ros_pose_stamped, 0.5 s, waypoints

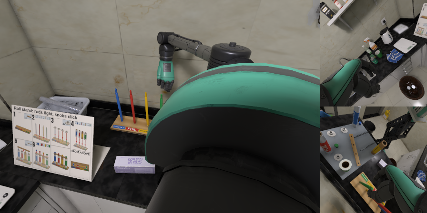R 308 -687 1104, 22 -30 -93, -47 80 -37, 11, tips 15 29 124, 15 65 126, 6 44 74, -10 40 66, -21 39 60. L 386 300 1253, -1 0 -100, -99 -14 1, 30, tips 15 -24 125, 24 -69 126, 6 -69 126, -10 -41 66, -21 -39 59. Base. Head -63 38. Camera 40 -77 1506, 35 -70 -62, -89 -45 0
right_pose: {position: {x: 0.3080, y: -0.6873, z: 1.1040}, orientation: {x: -0.261, y: 0.947, z: -0.178, w: 0.067}}
right_gripper: {position: 0.0108}
right_thumb: {thumb_x: 0.0150, thumb_y: 0.0286, thumb_z: 0.1244}
right_index: {index_x: 0.0152, index_y: 0.0648, index_z: 0.1256}
right_middle: {middle_x: 0.0059, middle_y: 0.0441, middle_z: 0.0743}
right_ring: {ring_x: -0.0099, ring_y: 0.0403, ring_z: 0.0662}
right_little: {little_x: -0.0215, little_y: 0.0392, little_z: 0.0599}
left_pose: {position: {x: 0.3860, y: 0.3000, z: 1.2527}, orientation: {x: 0.755, y: -0.656, z: -0.004, w: 0.001}}
left_gripper: {position: 0.0303}
left_thumb: {thumb_x: 0.0147, thumb_y: -0.0241, thumb_z: 0.1246}
left_index: {index_x: 0.0242, index_y: -0.0694, index_z: 0.1259}
left_middle: {middle_x: 0.0060, middle_y: -0.0693, middle_z: 0.1256}
left_ring: {ring_x: -0.0103, ring_y: -0.0406, ring_z: 0.0664}
left_little: {little_x: -0.0212, little_y: -0.0393, little_z: 0.0593}
base: {forward: 0.0000, left: 0.0000, turn_left: 0.000}
head: {pan: -1.101, tilt: 0.667}

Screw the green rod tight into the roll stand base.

right_pose: {position: {x: 0.3360, y: -0.6779, z: 1.1093}, orientation: {x: -0.282, y: 0.943, z: -0.170, w: 0.050}}
right_gripper: {position: 0.0115}
right_thumb: {thumb_x: 0.0146, thumb_y: 0.0281, thumb_z: 0.1249}
right_index: {index_x: 0.0151, index_y: 0.0652, index_z: 0.1259}
right_middle: {middle_x: 0.0059, middle_y: 0.0440, middle_z: 0.0744}
right_ring: {ring_x: -0.0100, ring_y: 0.0404, ring_z: 0.0654}
right_little: {little_x: -0.0213, little_y: 0.0392, little_z: 0.0600}
left_pose: {position: {x: 0.3861, y: 0.3004, z: 1.2527}, orientation: {x: 0.755, y: -0.656, z: -0.004, w: 0.001}}
left_gripper: {position: 0.0298}
left_thumb: {thumb_x: 0.0148, thumb_y: -0.0238, thumb_z: 0.1245}
left_index: {index_x: 0.0242, index_y: -0.0687, index_z: 0.1259}
left_ring: {ring_x: -0.0103, ring_y: -0.0406, ring_z: 0.0665}
left_little: {little_x: -0.0216, little_y: -0.0393, little_z: 0.0586}
base: {forward: -0.0001, left: 0.0000, turn_left: 0.000}
